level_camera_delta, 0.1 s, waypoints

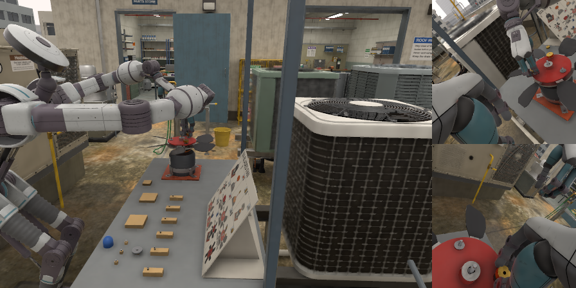R -143 417 1472, -1 100 1, -59 -2 80, 16, tips 21 38 153, 34 74 155, 8 75 154. L -291 308 1687, 1 100 0, -93 0 36, 27, tips 21 -35 153, 34 -81 155, 9 -82 155. Base. Camera 637, 1 31 95, 100 -2 0

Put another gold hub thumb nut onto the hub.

R500504500501525500485t501515496i498492497m500494498 L499500500500499500499t500500500i500499500m500501500 B500499501
